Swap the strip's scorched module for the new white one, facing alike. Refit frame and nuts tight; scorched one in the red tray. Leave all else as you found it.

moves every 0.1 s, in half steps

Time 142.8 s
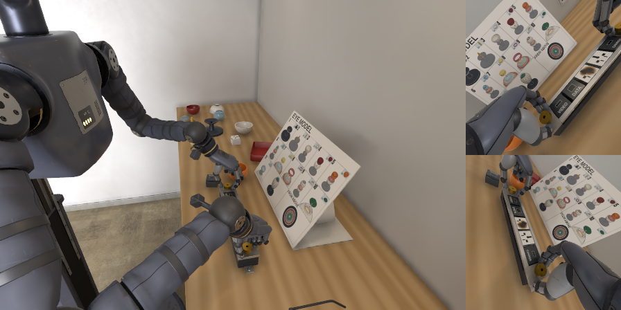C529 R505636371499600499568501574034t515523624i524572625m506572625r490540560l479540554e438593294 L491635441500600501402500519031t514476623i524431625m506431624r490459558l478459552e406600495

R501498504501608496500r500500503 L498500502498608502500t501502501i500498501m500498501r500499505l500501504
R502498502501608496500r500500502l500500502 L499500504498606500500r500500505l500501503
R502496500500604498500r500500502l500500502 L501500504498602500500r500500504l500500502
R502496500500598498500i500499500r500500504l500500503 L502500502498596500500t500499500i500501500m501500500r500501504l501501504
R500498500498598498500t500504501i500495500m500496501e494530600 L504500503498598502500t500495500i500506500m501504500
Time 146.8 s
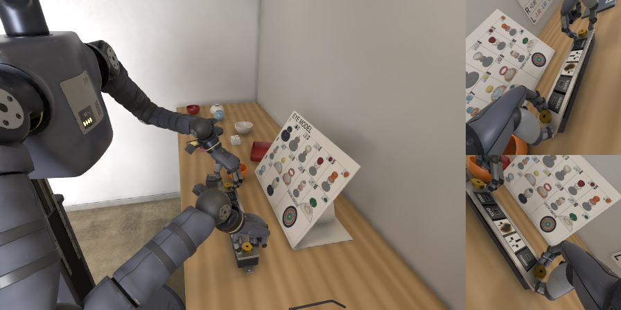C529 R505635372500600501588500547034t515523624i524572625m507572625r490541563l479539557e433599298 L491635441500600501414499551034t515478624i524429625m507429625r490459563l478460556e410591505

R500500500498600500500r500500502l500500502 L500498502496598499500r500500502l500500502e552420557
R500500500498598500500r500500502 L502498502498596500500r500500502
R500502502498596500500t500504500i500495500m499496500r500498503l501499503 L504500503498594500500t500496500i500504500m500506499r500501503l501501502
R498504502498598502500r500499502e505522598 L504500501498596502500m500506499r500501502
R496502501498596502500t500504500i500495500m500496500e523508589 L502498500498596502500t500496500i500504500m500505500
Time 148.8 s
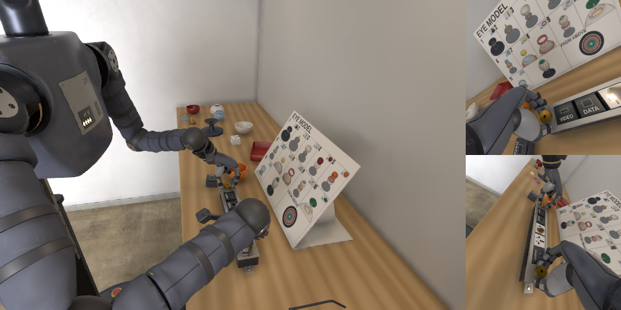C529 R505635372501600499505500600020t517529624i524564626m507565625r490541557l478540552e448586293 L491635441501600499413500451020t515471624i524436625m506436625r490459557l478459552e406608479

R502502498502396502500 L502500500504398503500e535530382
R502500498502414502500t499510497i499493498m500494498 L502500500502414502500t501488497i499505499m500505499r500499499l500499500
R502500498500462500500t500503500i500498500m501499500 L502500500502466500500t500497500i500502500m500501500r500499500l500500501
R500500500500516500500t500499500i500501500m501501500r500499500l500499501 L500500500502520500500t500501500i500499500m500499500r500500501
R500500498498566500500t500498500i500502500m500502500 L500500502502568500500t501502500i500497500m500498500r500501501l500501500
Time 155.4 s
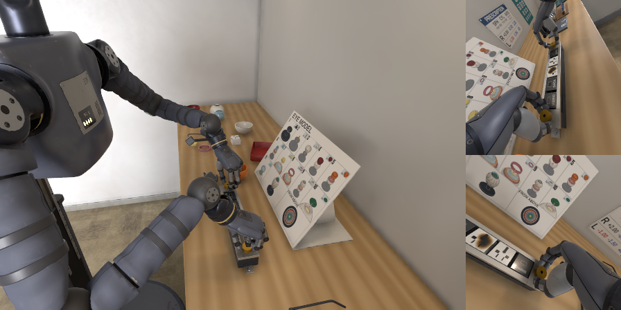C529 R505635372500600500597500525020t518528624i523563624m506564624r491541561l479540555e430604306 L491635442499600500428500569021t515470624i524434625m506434625r490460561l479461555e414585510

R501502496500392502500t497515496l500500498 L502500498502394498500t502487496i499507498m500507498r500499497l500500498e452576434
R503502496502390502500m500494498r499500497l500501498 L502500498500390498500
R503502494502394502500 L502498500500392498500t502485496i499508498m499508498r500499497l500499498
R503500494502396500500e558454489 L502500500502394500500
R505502495502394500500r500501499l500501498 L504500501502394500500r500499498l500499499
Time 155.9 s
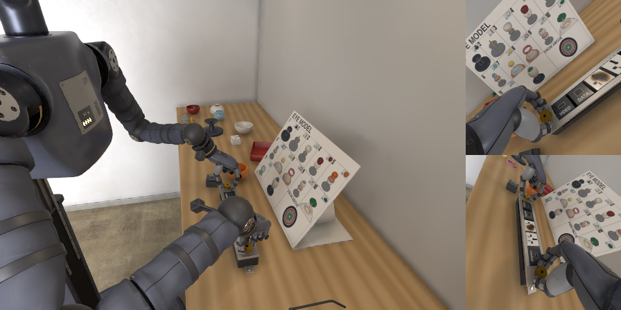C529 R505635372500600499534501594020t517529624i523564624m506564625r490540558l478541553e444588292 L491635442500600499402500479020t515471624i524435625m506436625r490459557l479460552e406605487

R505502497502394502500 L502500500502394500500
R505500497500396502500 L502500500504396501500e535532380
R504500499500412500500t497509497i499495499m500495498 L502500500504414501500t501489497i499505499m500504498l500499500
R504500499502462500500t499502500i500498500m500498500l500500501 L502498500502464500500t500497499i500501499m500501499l500499500
R504500501500518502500t500499500i500501500m500501500 L502498500500518500500t500501500i500499500m500499500l500501500
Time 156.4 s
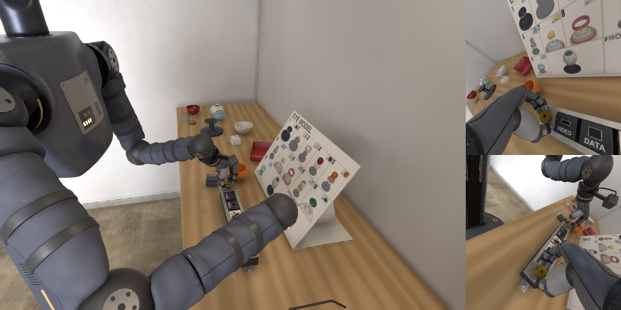C529 R505635372500600500461500592021t518529624i524565625m506565625r490541557l478542551e458583301 L491635441500600500443500418021t515472624i524435625m506436625r490458556l478459551e411612461

R502500500500566500500t500498500i500502500m500502500 L502500502500568500500t500502500i500497500m500498500l500501500
R502502498500596500500t500497500i500503500m500503500 L500500500500598500500t500503500i500496500m500496500e472472615
R500500500500606500500t500495500i500504500m500504500r500499501e427534464 L498500500500608500500t500503500i500495500m500494500r500500501l501500501
R500498502500608500500t499495500i500504500m500504500r500500503l500500501e425548488 L498500500500608500500t499503500r500502503
R498500502500608500500t498497500r500499503l501497503 L498500500498608500500r500501506l501501505
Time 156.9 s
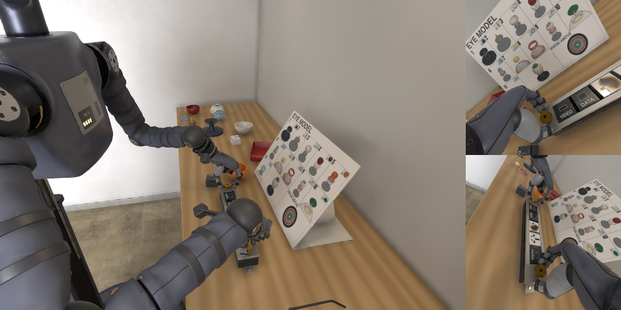C529 R505635372500600500540501591031t517524624i524570625m506570625r490541558l478541552e443590293 L492635442500600501401500485032t515477624i524430625m506430625r490459558l479460552e406604489

R500500502500606498500t498498500i500501500l501499503e437556531 L500498500498608502500i500499500l500501504
R500500502500604498500r500499505 L500498500498606502500m501499500r500500503
R500502500500604500500r500500505l500500502 L500498502496602499500r500500502l500500502
R500502500498600500500 L500498502496598499500r500500502
R500500500498596502500r500500502l500500502 L502498502498596500500l500500502
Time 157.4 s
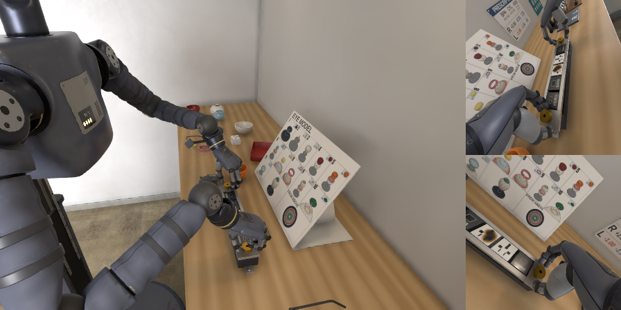C529 R505635372501600501598499520034t515522624i524571625m506571625r490540565l478540556e429605308 L491635442500600501432499573034t515478624i524429625m507428625r490459563l479461557e415584511

R498502502498596502500t500505500i500495500m500496500r500500502l501499504 L502498500498596502500t500495500i500504500m500504500r500500503l500500503
R498502502498602502500r500500501 L502498500498600502500
R498502502498598502500i500495500m500496500e507514610 L500498498496598499500t500495500m500504500
R497500504498574502500t500499500i500496500m500495500 L500498498498576500500t500496500i500504500m500504500
R499500504498536502500t500503499i500499500m500499500l500500499 L500500498500536502500t500499500i500499500m500502500
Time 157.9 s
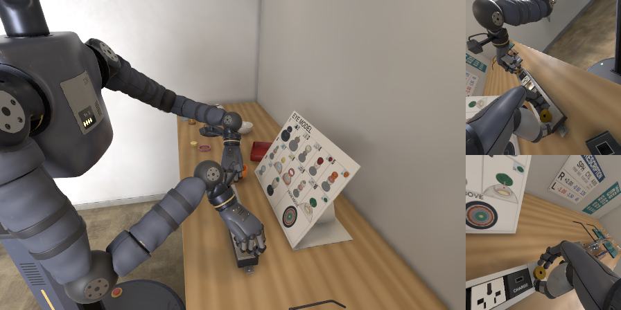C529 R505635372501600501580500440026t515524625i524565625m506566625r490540566l479539560e427611335 L491635442501600500509500600024t515472624i524433625m507433625r490459566l478461560e431579508

R500502502498476502500t501509498i499498499m500498499r500501498l500501498 L500500498500476502500t500496499i500501500r500500499l501500499
R500500500500428500500t502517496i499494498m500495498r500500497l500500497e499492413 L498500500500428500500t501490497i499504499m500503498r500500497l501500497
R496500497500406500500t502519495i499493498m500493497r500500497l501500497e506482382 L496498499500408498500t502484495i499508498m499506497e429508525
R499500496500402502500r500500497l501500497 L498498498500402500500t503486496m499508497r500500497l501500497e424530506
R501500496500402502500t499516496r500500497 L501498496500402500500i499509498m500509497r500500497l501500497
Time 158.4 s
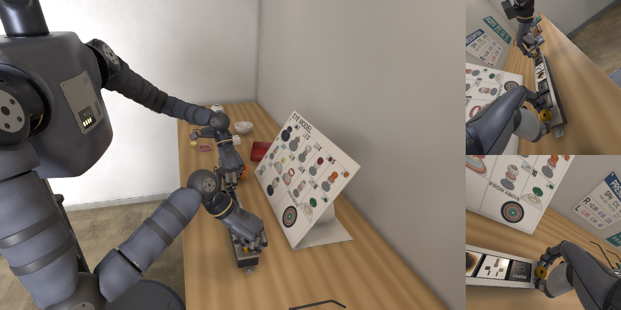C529 R505635372500600500600500492020t518528624i524563625m506564624r490540563l479539556e428608316 L491635442500600500454499589021t514469623i524433625m506434624r491460563l479461557e419582511

R501500496500400500500t498515496i499494498m500495498r500500497l500500498 L501498496500402498500e441544479
R500500498500396500500r500500497l500500498 L499500496500398498500t503486496m500507498r499500497l500500498
R503500496502392502500l500500498 L501498496500392498500r499500497l500500498
R503500496502390502500r500501497l500501498 L503498496500390498500
R503500496502394500500 L502500498500392498500t504485496m500506498r500499497l500499498
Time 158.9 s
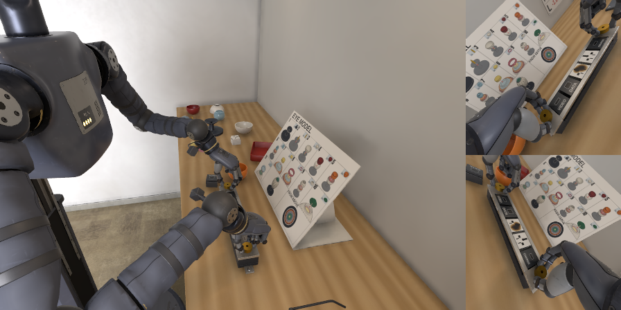C529 R505635372500600499563501577020t517529624i524563624m506564624r490540559l479540553e439593293 L491635442500600500401500514020t514470624i524435625m506436624r490460559l479461553e406599497

R503500496502396500500 L502498498502394500500
R503500496502394502500t497514495r499501499l500501499 L504498499502394500500
R504500499502394502500 L504500499502394500500r500499499l500499499
R504500499502396502500 L504500501502398498500
R502500500502414500500t498513496i499492498m500493498r500501499l500501499 L504498501502416498500e535512406
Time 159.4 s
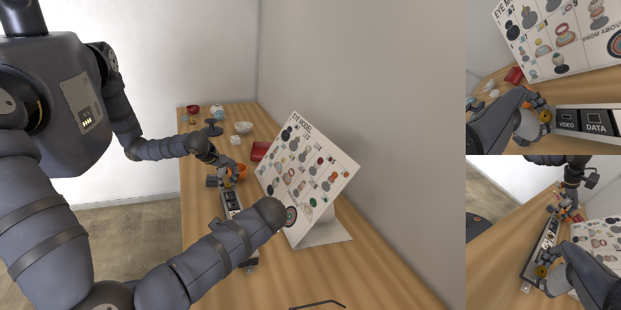C529 R505635372500600500474500596020t516530623i524564624m506565624r490541557l478541552e456583298 L491635442500600499432499427020t514471624i524435625m506436624r490458557l478459551e409612464

R502500500502454500500 L504498501502454500500i499506498m500504498r500499499l500499499
hold
R502498500
hold
R502500500498504500500t499508498i499495499m500495498 L504498501500504500500t503490497i499504499m500503499
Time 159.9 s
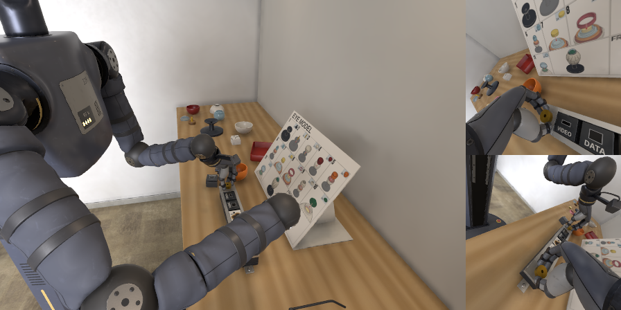C529 R505635372500600501455500589020t516530623i524564625m506565625r490542556l478542551e459582302 L491635441500600500448500415020t514471624i524435625m506436624r490458556l478458551e411613458

R502500500498518500500t500501500i500499500m500499500 L504498501500518498500t500498500i500501500m500501500
R502500500500542500500t500499500i500501500m500501500 L504498501500544498500t500501500i500499500m500499500
R502500500500576500500t500498500i500503500m500503500 L504498501500578500500t500502500i500497500m500497500
R502500500500600500500t500497500i500503500m500504500 L500500500500600500500t500503500i500496500m500496500e471472621
R500500502500606500500i500502500e423542472 L498500502500608500500t500504499i500495500m500495500r500501502l500501501
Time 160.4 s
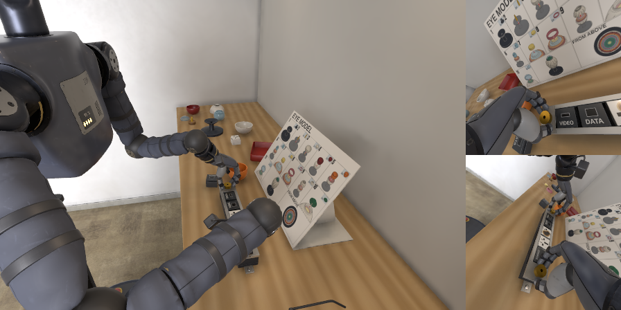C529 R505635372500600499506501600026t516527624i524568625m506568625r490542556l478542551e450585293 L492635441500600500412500452027t514475624i524432625m506433624r490458556l478458551e407610475

R498500502500608500500e409572510 L498500502498608500500t500504499i500497500r500503503l501503503
R498500500500610500500t500498500i500501500m500501500r500500501l500500501e414574531 L500498500498610500500t501503500m500497501r500502506l500501504
R500500500500610498500t500498500i499502500m500501500r500500503l500498504 L500498500498612500500l500501503
R502500500500610498500t500498500i499502500m500501500r500499504l500499503 L500498502498610500500l501501505
R500500500498608500500t500498500i499502500m500501500r500498507l501498505 L502498502496606499500r500500502l501501504
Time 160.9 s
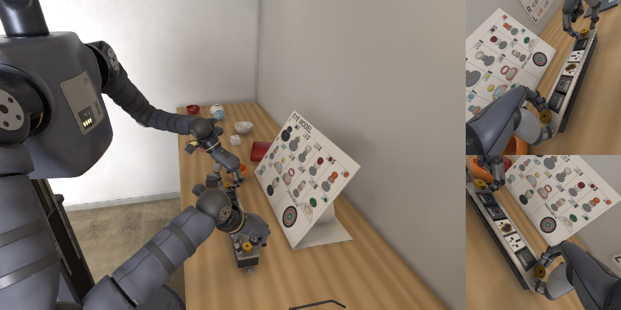C529 R505635372500600501587499549031t515524624i524570625m506571625r490542559l478540554e430602302 L491635441500600502413499549035t515479624i524429625m506429625r490460562l478461555e410591506

R498500502498604500500r500499505l500500503 L502498502496602499500t500499500i500499500r500500502l501500504
R498502502498600500500t500501500i500498500m500498500r500499505l501499505 L502498502498598500500t500497500i500501500m500503500r500500504
R498504502498600502500t500503500i500496500m500496500r500500503e503522600 L502498502498600500500t500495500i500504500m500505500
R498502502500604502500m500496500e519510598 L502498500498604502500m500505500
R500500502498588502500t500503500i500496500m500496500 L502498498498588502500t500496500i500504500m500505500
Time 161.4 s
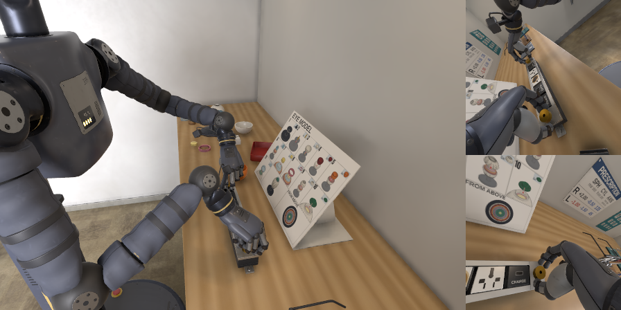C529 R505635372501600501590500457028t515524624i523568625m506568625r490540566l479539559e427611328 L491635442500600501489499599027t515474624i524432625m506432626r490460566l479461559e427580510

R500500502498560502500t500499500i500498500m500499500 L502498498498560500500t500496500i500504500m500500499
R498500502498506502500t500504500m500499500 L500498500500506500500t500496500i500504500
R498500502498448502500t501510498i500497499m500497499r500500497l500500498 L498500500502448500500t500496499i499501500m500503499r500500499
R496502499500414502500t502517496i499494498m500494497l501500497 L496500499500414500500t501491497i499504498m500507498r500500497l500500498
R498500498500404502500r500500497 L498498498500404500500t502485495i498507497m500510497e432508522
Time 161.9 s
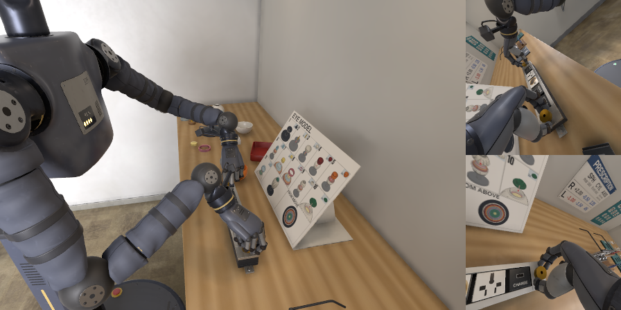C529 R505635372500600500594500466022t517527624i523564624m506564624r490540564l479539558e427611326 L491635442500600500479500598022t515470624i524434625m506434625r490460565l479461559e425580511

R500500498500402500500t499515496i499494499m500494498r500500497l501501497 L500500498500404500500t502487496i499507498r500500497l501500497
R500500498502404500500r500500497 L502498498500404498500t502487496i499507498m500510497r500500497e444528495
R501500496502404500500r500500497l500500498 L500498498500406498500m500509497r500500497l501500498
R500500498500396502500r500500497l500500498 L500500498500400498500r500500497l500500498
R500502498500390502500t498514496i499493498l500500498 L502500498500392500500i499507499r500500497l500500498
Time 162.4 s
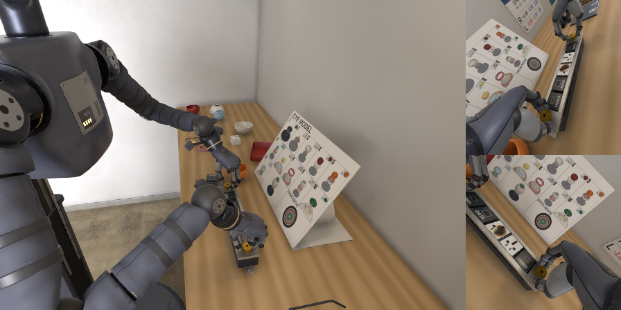C529 R505635372500600499585500553021t518528624i523564625m506564624r490540560l479540554e432600300 L491635442500600500410500545020t515470624i524435624m506435625r491460561l479461555e410590507

R503502496502390502500r500501497l500501498 L502498498500390500500
R503500496502392502500e562448477 L502498500502390500500i499506499r500499497l500500498
R503500496502390502500 L504500501502390500500
R503502496502388500500t498513496m500493498r499501499l500501499 L504500501502388500500
R502500498502392500500 L502500500504394501500r499499499l500499499
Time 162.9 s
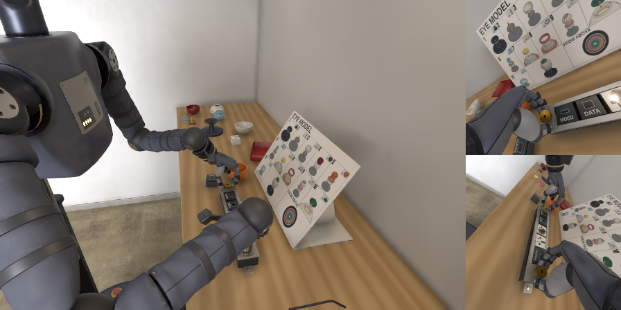C529 R505635372501600499500501600020t517529624i523564625m506565624r490541557l479541552e450587296 L491635442500600499416500447020t516471624i524436625m506436625r491460557l479460553e408609476

R502500498502404502500t498510497i500494498m500494498r500501499 L502500500504406503500t501487497i499504499m500505498
R502500498500452502500t499504499i500498499m500498499r501500500 L502498500502452502500t500495499i500501499m500502499r500499500
R502500498500508502500t500499500i500501500m500500499l500499501 L502498500502508500500t500501500i500499500m500499500r501501500l500501501
R500500498500558500500t500498500i499502500m500502500 L500498502500560500500t501502500i500497500m500498500
R500500500498592500500t500496500i499503500m500502500 L500500500500596500500t500502499i500496500m500496500e472474613
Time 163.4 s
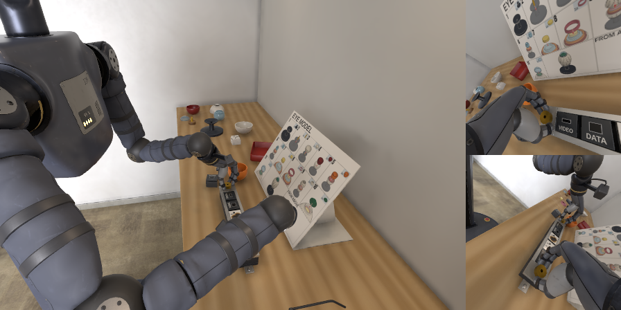C529 R505635372500600500479500598024t517528624i524567625m507566625r491542557l478541552e454586299 L492635442500600500429500429024t516474624i524435625m506435625r491460557l478460553e410612467

R500500500500606500500t500496500i499503500m500503500 L500500500500610500500t499503499i500495500m500496500
R500500502500606498500e424544484 L498502500500610502500m500496500
R498500502500608500500i500501500e421560516 L498500498500610502500m500498500
R498500502500612500500i500501500m500501500r499499502l501500501 L498500498498612500500m500498500r499500503l501500502
R500500500500610498500t499499500i501501500m500502500r499500504l501498503 L498500500498612502500t500501501i500499500m500498500r499501504l501501502
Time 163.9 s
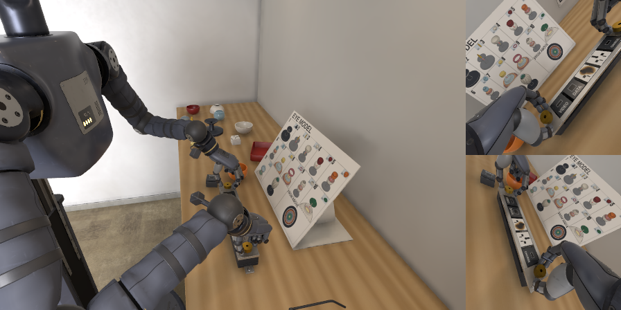C529 R505635372499600500571501571030t517524624i523570625m507569625r491541557l478541552e435597297 L492635441500600501402500522032t515477623i524430625m507430625r491460558l479461553e408596500

R500500502500608498500t499498501i501501500r500499503l501499505 L498500500498610502500r499500506l500500505
R500500502500604500500i501501500m500501501r500499506 L500498502496604499500e555418561
R500502500498598502500l500500503 L502498502496598499500r500499503
R500502500498596502500t499505500i500496500m500496500r500500505l500500503e492530602 L502498502498596500500t500495500i500503500m500504500r500500503l501500502
R498502502498602502500m500495500e509516599 L502498500498600502500
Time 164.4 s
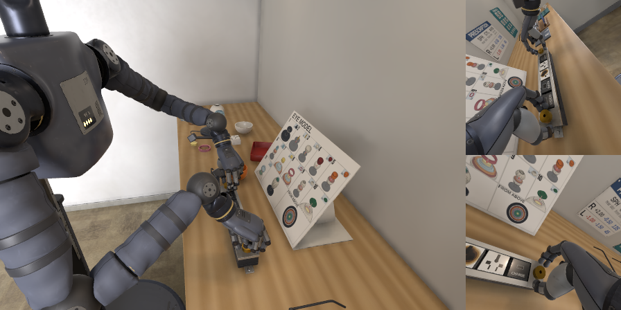C529 R505634372500600501599500484032t516523624i524570625m507570625r490540565l479539558e426610320 L491635442500600501461499592033t515477624i524430625m507429625r490460564l478461558e422579513

R498500502498598500500t499505500i500495500m500495500 L502498500498598502500t500495500m500504500r500500502
R499500504498574502500t500499500i500495500m500495500 L500498498498576502500t500496500i500503500m500504500
Rt501504499i500499500m500499499 Lt500497500m500504500
R500502502498468502500t502510497i499498499m500498498r500500498l500500498e502498464 L498500500500468500500i500503500m500499500
R498502500500416502500t502517496i499496498m499496498r500500497 L498500500500414500500t500499500i500499500m500501500
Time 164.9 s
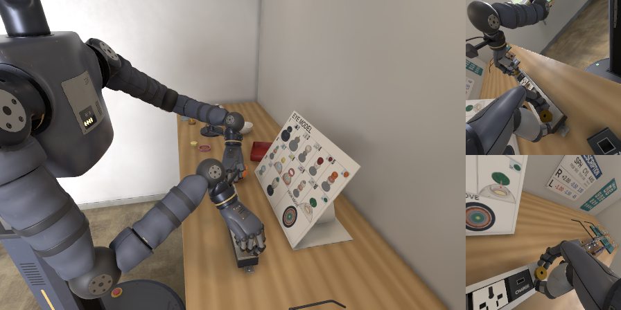C529 R506635372500600500584500446024t515525624i524565625m507565624r490540566l479539559e428611332 L492635442500600500501500600023t515472624i524433625m507434625r490460566l479461559e430578509

R496500497500398502500t502518495i499495498m499495498l501500497 L498498498500398500500t500493498i499502500m500504499r500500499l500500499e420522518
R501500496500398500500t500517496i499495499m500495499r500500497e500478397 L500498498500400498500t501487496i499506498m499508497r500500497l500500497e423540498
R502500498500400500500t498515496i499493498m500494498r500500497l501501498 L502500498500402498500t501484495i499508498m499509496
R502500498500400500500l500500498 L502500498500402500500r500500497e445548473
R502500498502396502500r500500497l500500498 L502498498500398500500m500508498r500500497l501499498
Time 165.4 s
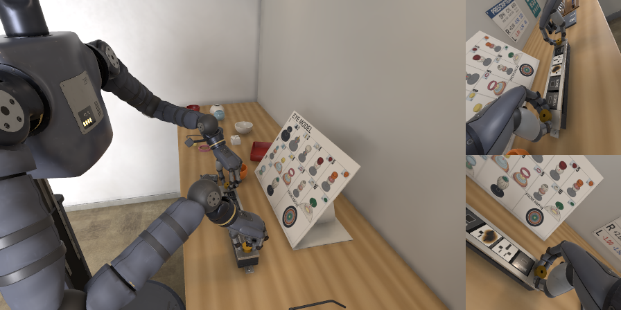C529 R505635372500600499594500535020t517528624i523564624m506563624r491540561l479540555e430604305 L491635442499600500421499562020t515469624i524435625m506434624r490460563l479461557e412587509

R502500498502392502500l500500498 L502498498500392498500l501499498
R503500496502390500500r499500497l500501498 L504498499502390498500r500500497l501499498
R503500496502390500500 L504498501502390498500t502484495r500500497l500500498
R502500498502390502500t497514496r500501498l500501498e566458502 L504500501502390498500
R502500498502388502500 L504500501502390500500t502484495r500499498l500500498
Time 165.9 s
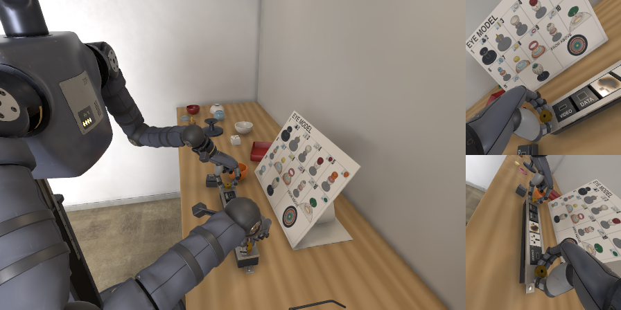C529 R505635372500600499522501598020t517529624i523565625m506564624r490540558l478541553e446589294 L491635441500600499406500466020t515470624i524435625m506435625r490460559l479460553e406607482

R502498498502402502500 L504496501502404500500
R502494500502430502500m500493497r499501499l500501499 L502494500502432500500
R502492500500460500500 L502492500502462500500r499499499l500499499
R502494500500482500500 L502494502502484500500
Rm500492497r500502499
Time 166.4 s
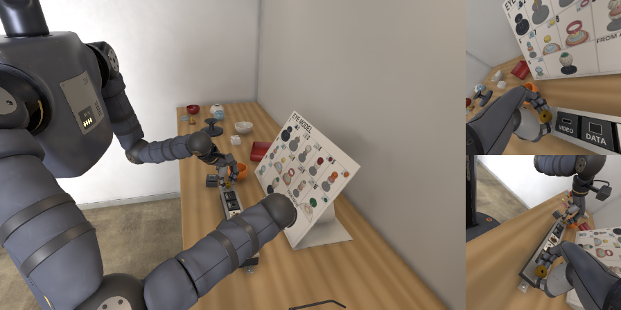C529 R505634372500600500468500595020t515530624i523565625m506565625r490541556l478542551e456585300 L491634441500600499437500422020t515470624i524435625m506435625r490459557l478459552e410612463

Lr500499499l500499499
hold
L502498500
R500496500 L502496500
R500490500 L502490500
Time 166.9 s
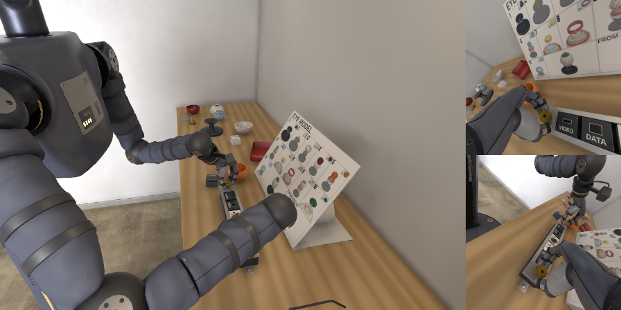C529 R505634372500600500467500594020t515530624i523564625m506565625r490543556l478542551e456585300 L491634441500600500438500422020t516470624i524435625m506435625r490458556l478458551e410612462

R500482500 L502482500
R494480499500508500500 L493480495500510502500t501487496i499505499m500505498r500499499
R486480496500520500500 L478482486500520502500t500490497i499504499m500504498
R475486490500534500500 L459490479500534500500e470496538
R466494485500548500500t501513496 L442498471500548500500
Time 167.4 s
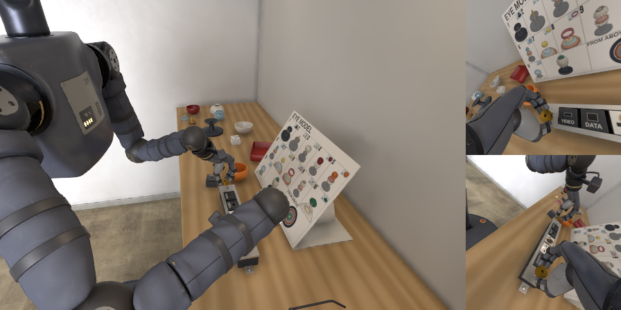C529 R503629371500600500481500598020t514529624i523564624m506565625r490543556l478542551e453584295 L487629439500600500427500432020t515470624i524434625m506435625r490457556l478458551e408612466

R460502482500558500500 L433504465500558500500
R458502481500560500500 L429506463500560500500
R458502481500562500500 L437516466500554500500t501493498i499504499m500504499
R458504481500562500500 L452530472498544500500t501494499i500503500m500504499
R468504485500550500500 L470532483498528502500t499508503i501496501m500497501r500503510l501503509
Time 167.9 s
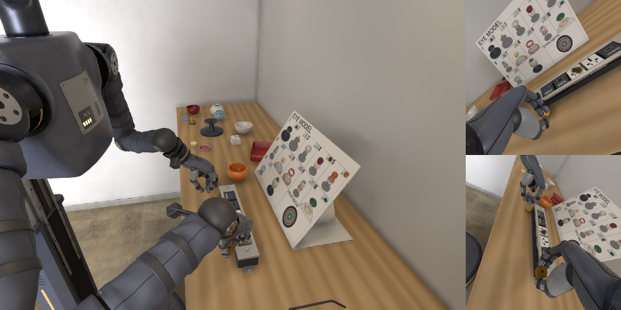C529 R492630366500600500536500593020t514529624i523564624m506565625r490543556l478542551e435586282 L470633430501600500403501475003t516458621i523440624m506441623r490457555l478458551e393608482

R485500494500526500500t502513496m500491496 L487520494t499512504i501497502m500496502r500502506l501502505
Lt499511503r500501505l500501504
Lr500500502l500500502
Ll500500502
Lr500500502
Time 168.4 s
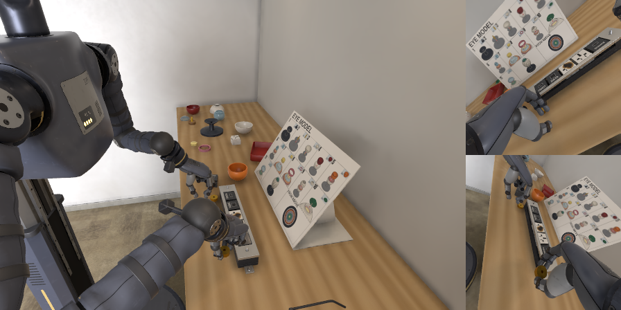C529 R490630365500600500547500588020t516529624i523564624m506564624r490543556l478542551e431586281 L469636430500600500402500479017t515469624i524437626m506437625r490460564l478461558e392607483

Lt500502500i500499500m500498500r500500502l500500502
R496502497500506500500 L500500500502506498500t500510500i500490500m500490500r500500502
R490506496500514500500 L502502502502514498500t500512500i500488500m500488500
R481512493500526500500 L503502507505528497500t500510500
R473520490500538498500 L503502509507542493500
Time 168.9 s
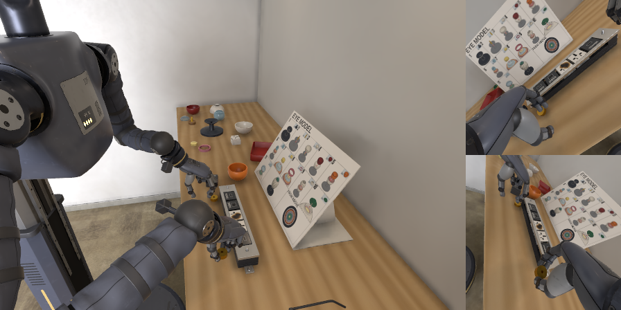C529 R488631364499600500556500583020t516529624i523564624m506564624r490543556l478542551e427587280 L469636430501600502400501490039t515480624i524426626m506426625r490460566l478461560e392605488

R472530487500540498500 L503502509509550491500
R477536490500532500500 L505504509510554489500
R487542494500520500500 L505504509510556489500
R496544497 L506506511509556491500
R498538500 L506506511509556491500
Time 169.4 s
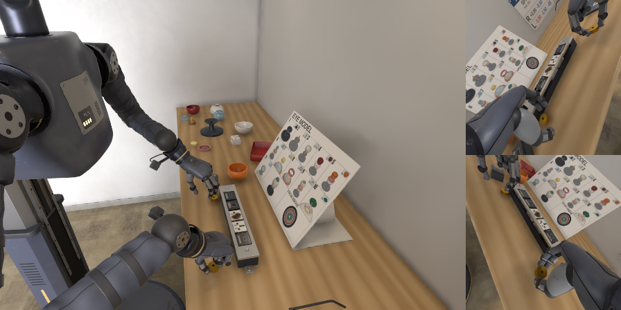C529 R483641362500600500574500567020t516529624i523564624m506564624r490543556l478542551e416592281 L471637433513599508409509540042t515482624i524425626m506425625r490460566l478461560e396592505

R500528500 L506504511509556491500
R500516500 L504502511509556491500
R500510500t501513497i499495499m500493498 L504504511510556489500
R500506500t500506499i500498500m500497499 L506504511510556489500
Rt500499500i500501500m500501500 L506504513511556492500
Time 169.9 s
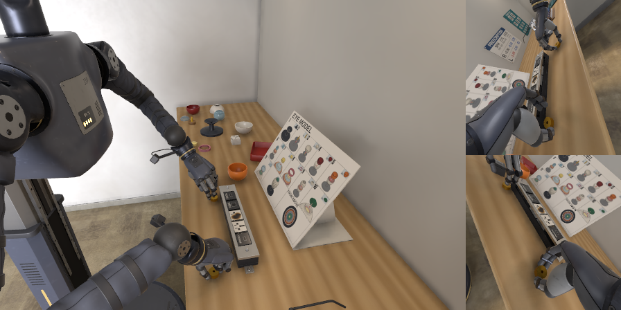C529 R483646362500600500574500567021t516528624i523564625m507564624r490543556l478542551e415593282 L473638435527596508443509582042t515482624i524425626m506425625r490460566l478461560e405577518

R500502500t500498500i500502500m500502500 L506504513511556492500
Rt500497500i500503500m500503500 L506504513509556491500
Rt500497500i500504500m500504500 L506504511509554491500
Rt500493500i500507500m500507500r500499502l500499501 L504504511509552491500
Ri500507500r500498506l501498505 L505504509507542493500
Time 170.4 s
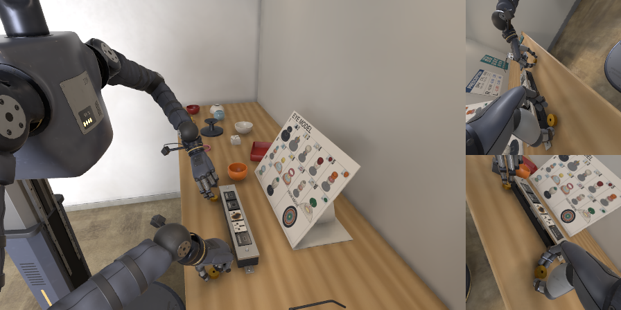C529 R483646362500600500574500567031t515523624i523569625m507570624r490543556l478542551e415593283 L475639438537593501491503600042t515482624i524425626m506425625r490460566l478461560e416564523

Rm500505501r500499504l500499503 L503502505505528497500
Rt500498500r500497504l501498505 L500500502502516498500
Ri500501501r500498504l501499504
Rl501499504 L500500500
hold
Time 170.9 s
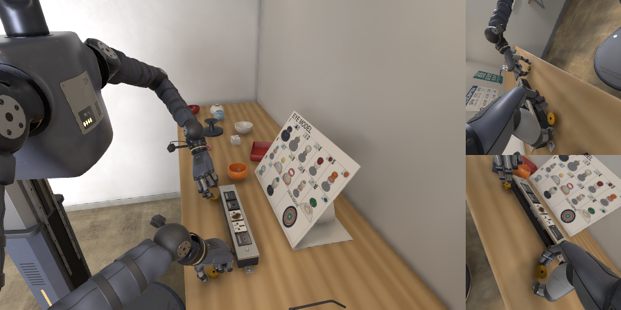C529 R483646362500600500574500567041t515519624i524575626m507575625r490539564l479539558e415593283 L476639439539592498505501600042t515482624i524425626m506425625r490460566l478461560e419561523

Rr500500502 Lt500498500i500502500m500501500
Rl500500501 L500502498t500496500
Rr500501501 L503506496t500499500
Rr500501501 L507514497m500501500
L509520495t500501500e515508492
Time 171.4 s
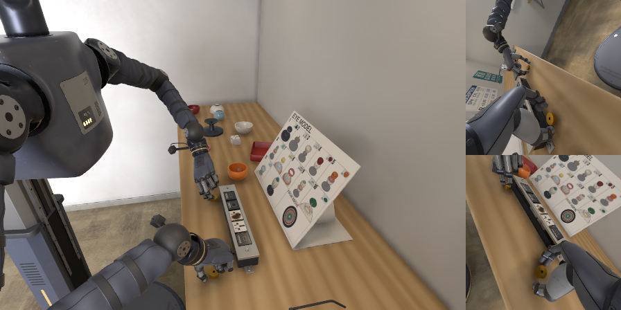C529 R483646362500600500574500567041t515519624i524575626m507575625r490540566l479539560e415593283 L476642439539592498505500600039t515480624i524427626m506426625r490460566l478461560e420563523

L509520495
L509518497t500499500i500503500m500501500
L506516499t500490500i500506500m500509500
L504512501t500489500i500506500m500511500
Lt500496500i500506500m500505500
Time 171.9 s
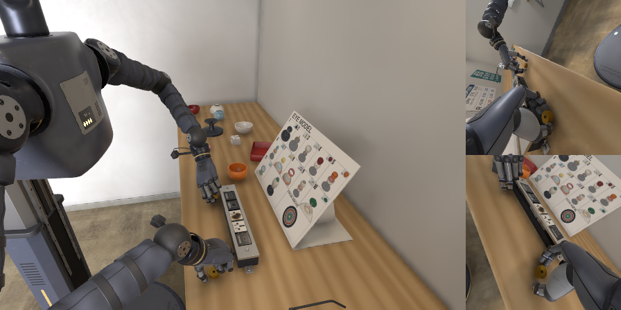C529 R483646362500600500574500567041t515519624i524575626m507575625r490540566l479539560e415593282 L478646438539592498505501600024t515473625i524432626m506434625r490460566l478461560e422565521

Li500503500m500501500
Lt500497499i500502499m500501499r500500499l501500499
Lt501491498i499504499m500503499r500500497l501500497
Lt501490498i499504499m500504499
L500500500t501494499i500503499m500503499r500500497l501500497
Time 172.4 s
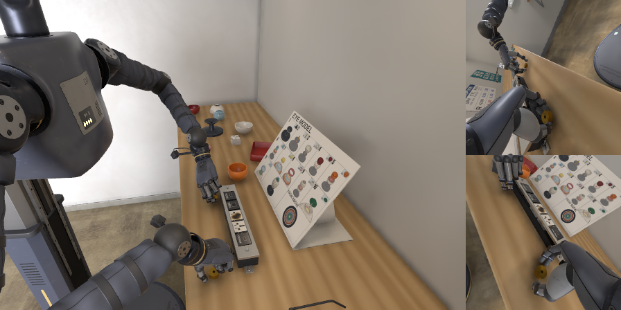C529 R483646362500600500574500567041t515519624i524575626m507575625r490540566l479539560e415593282 L478646438539592498505501600022t515472624i523435625m506434625r490460563l479461557e422565521

Lt500494499i500504499m500504499r500500497l500500498
L498498500l500500498
L493494495t500493498m500504499r500500497l500500498
L487490490l500499498
L478492482r500499497l500499498
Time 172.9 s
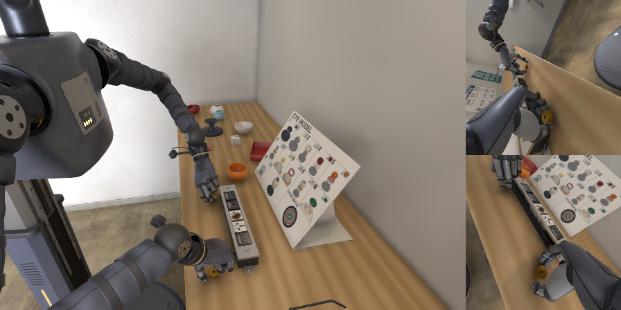C529 R483646362500600500574500567041t515519624i524575626m507575625r490540566l479539560e415593282 L476644437539592498505501600022t515472624i524435625m506435625r490460559l479460554e422565521

L469496477
L466498472l500499498
L466498470t501493499r499499499
L473502476
L482506485
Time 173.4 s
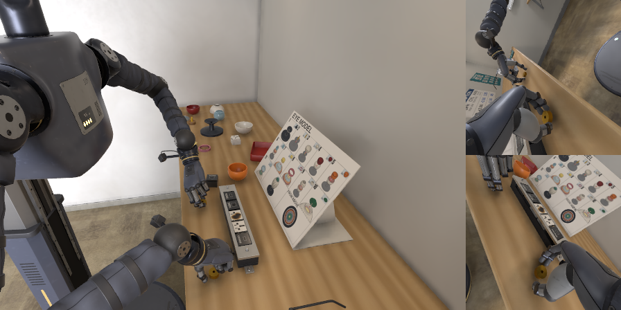C529 R483646362500600500574500567041t515519624i524575626m507575625r490540566l479539560e415593282 L468644430539592498505501600022t515472624i524435625m506435625r490458557l478459552e419569520

L491508493r500499499
L498506498
L500504500
hold
hold
